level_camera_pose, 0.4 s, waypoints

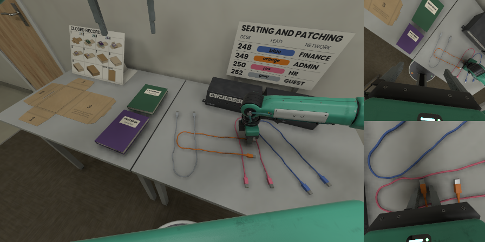R 306 570 397, 25 97 -4, -15 0 -99, 26. L -134 131 427, 0 100 0, 99 0 12, 110. Base. Camera 584, 0 75 66, 100 0 0
R576643349525597496485500401026 L466533357500600500599500512110 B500500500

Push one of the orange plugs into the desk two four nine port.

R577643349525597496485500401000 L467533357
